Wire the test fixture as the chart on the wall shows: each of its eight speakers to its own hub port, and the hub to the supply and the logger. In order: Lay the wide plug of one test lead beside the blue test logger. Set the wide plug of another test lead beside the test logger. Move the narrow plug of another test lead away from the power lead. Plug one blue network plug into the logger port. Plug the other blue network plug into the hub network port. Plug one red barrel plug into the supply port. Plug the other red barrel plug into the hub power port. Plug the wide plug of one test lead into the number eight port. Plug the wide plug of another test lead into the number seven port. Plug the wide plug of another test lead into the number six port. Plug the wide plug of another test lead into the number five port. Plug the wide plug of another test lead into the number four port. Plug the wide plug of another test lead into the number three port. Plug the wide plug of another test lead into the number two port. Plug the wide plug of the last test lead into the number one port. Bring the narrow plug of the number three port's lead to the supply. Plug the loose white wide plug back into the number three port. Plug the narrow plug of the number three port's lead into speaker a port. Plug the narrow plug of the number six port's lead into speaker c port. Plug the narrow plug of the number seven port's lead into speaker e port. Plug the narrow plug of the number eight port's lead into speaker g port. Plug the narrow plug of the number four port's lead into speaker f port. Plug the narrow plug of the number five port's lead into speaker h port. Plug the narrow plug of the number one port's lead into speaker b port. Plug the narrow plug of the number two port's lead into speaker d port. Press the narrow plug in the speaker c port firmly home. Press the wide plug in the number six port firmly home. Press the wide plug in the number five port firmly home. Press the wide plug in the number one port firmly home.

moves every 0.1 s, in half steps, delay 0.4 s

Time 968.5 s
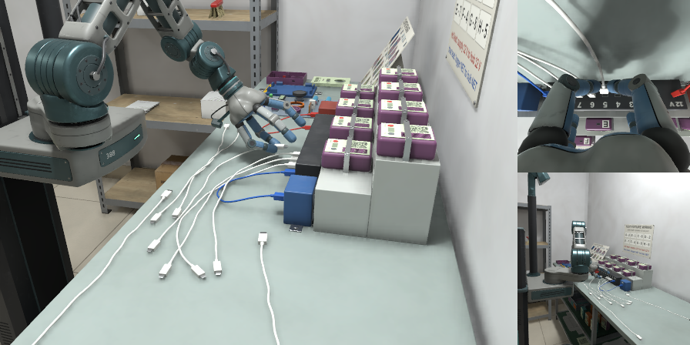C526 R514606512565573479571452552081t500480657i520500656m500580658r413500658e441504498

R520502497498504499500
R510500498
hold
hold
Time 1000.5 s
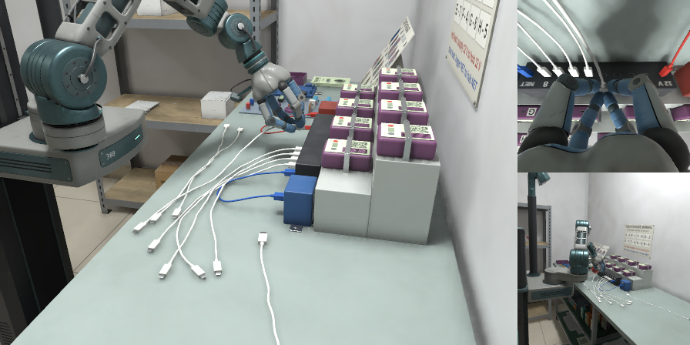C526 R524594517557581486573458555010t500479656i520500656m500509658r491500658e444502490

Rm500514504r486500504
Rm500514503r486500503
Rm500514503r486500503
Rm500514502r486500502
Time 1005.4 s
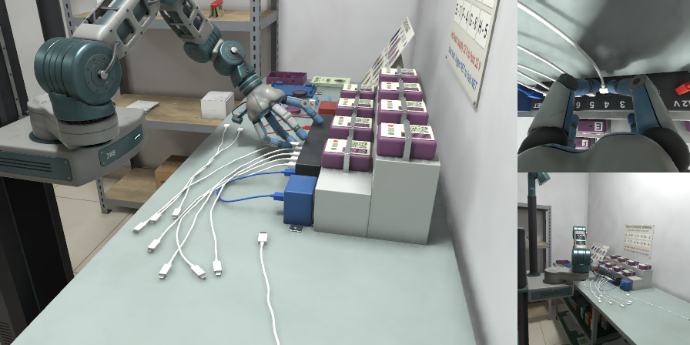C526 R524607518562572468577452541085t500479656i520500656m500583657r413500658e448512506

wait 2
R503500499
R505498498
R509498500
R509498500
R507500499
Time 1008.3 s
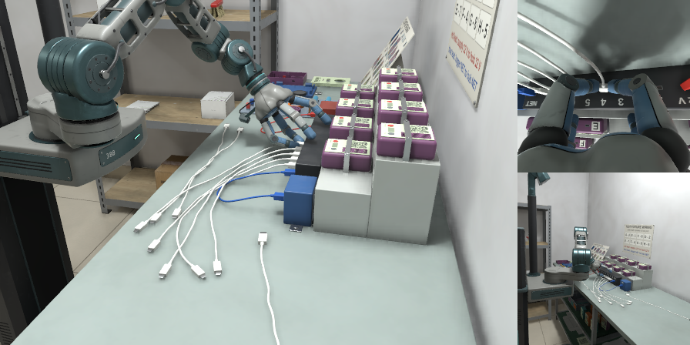C526 R528606517562572469577452541085t500479657i520500656m500583657r413500658e450513505

Rt500497500i503500499
Rt500502499
Rt500506498i503500500
Rt500508498i504500500
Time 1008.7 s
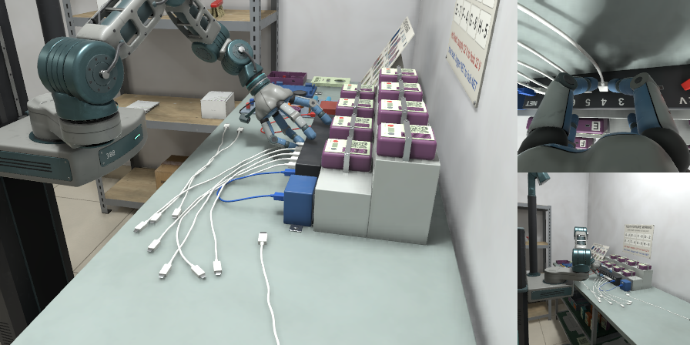C526 R528606517562572468577452541091t500472658i523500656m500583657r413500658e450513505

Rt500503500i503500501
Rt500500501
Rt500497501
hold
Rt500499500
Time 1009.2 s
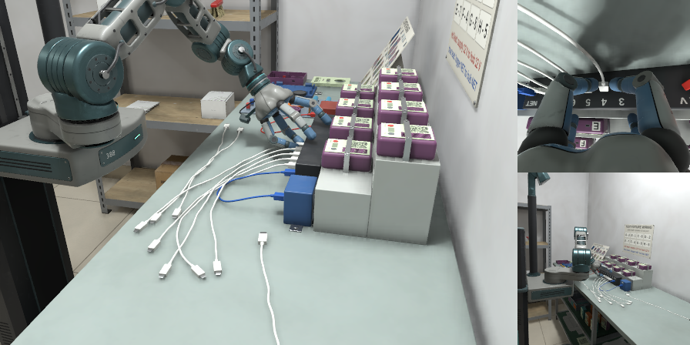C526 R528606517562572468577452541086t500478657i528500656m500583657r413500658e450513505

hold
R497500501i500500501
R493500501500498500500
R488500501500492500500
R484500501501484498500
R479500501501478498500
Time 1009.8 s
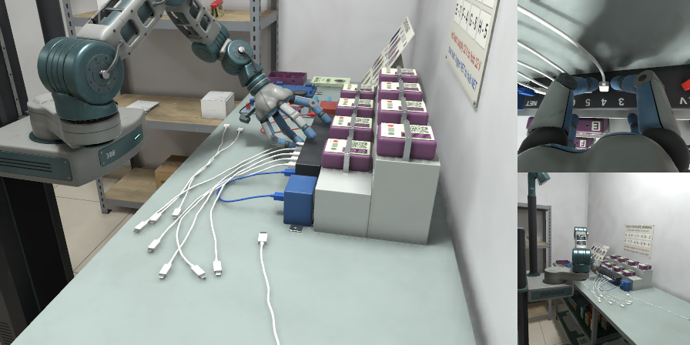C526 R528606517562572468577452541088t500475658i529500656m500583657r413500658e450513505

R478502500499476497500
R484500501501480498500
R490500502500486500500
R496500500500492500500
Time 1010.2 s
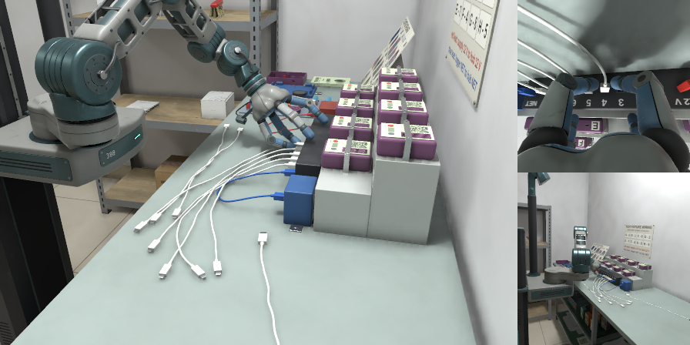C526 R525606517565572474573451547088t500475658i529500657m500583657r413500658e447510503

hold
hold
hold
R501502503
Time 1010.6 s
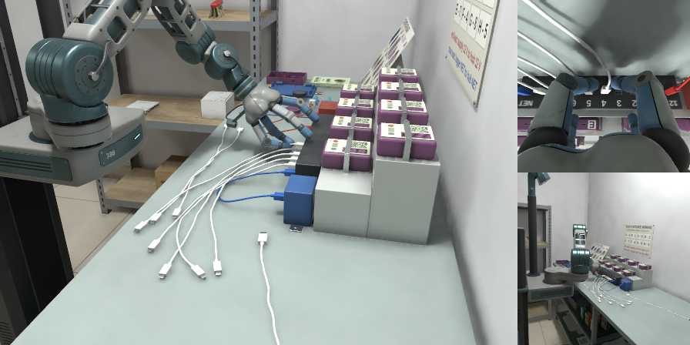C526 R522606518568571482566451557088t500475658i529500657m500583657r413500658e444508500

R502502505
R503504508
R503502508
hold
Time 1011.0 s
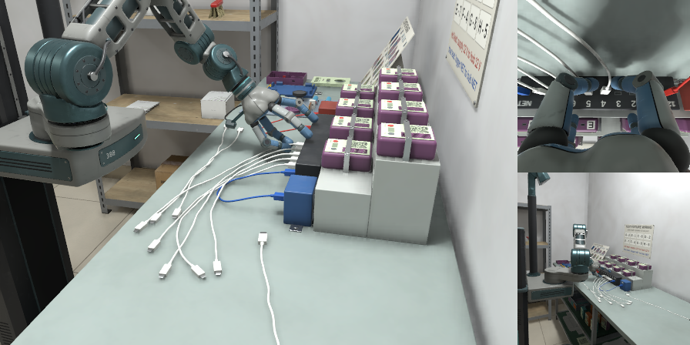C526 R522606518568571483566450557088t500475658i529500657m500583657r413500658e444508500

hold
R500500500
hold
Rt500511500i493500501
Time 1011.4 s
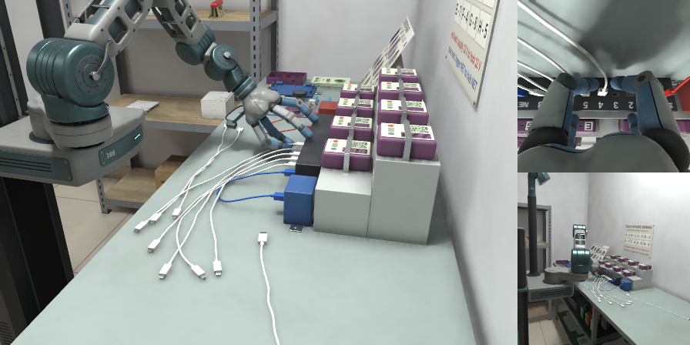C526 R522607519568571483566451557088t500475658i529500657m500583657r413500658e444509501

hold
Ri493500501
Ri492500500
Ri491500499
hold
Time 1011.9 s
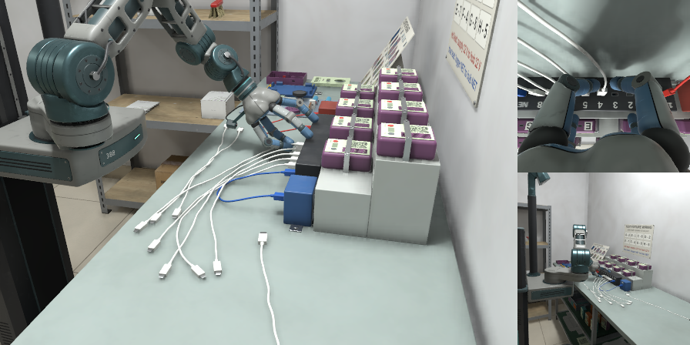C526 R522607519568571483566450557080t500484658i524500658m500583657r413500658e445509501

hold
Rt500501499
hold
hold
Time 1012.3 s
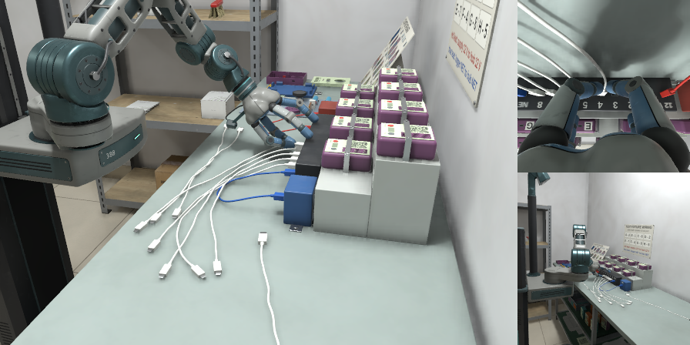C526 R522607519568571483566450557078t500486658i516500658m500583657r413500658e444509501

R501500498t500501499
R502500496
R504498493
R505498489t500501500i497500499
R510498489i494500498
R512498490t500502501i492500497
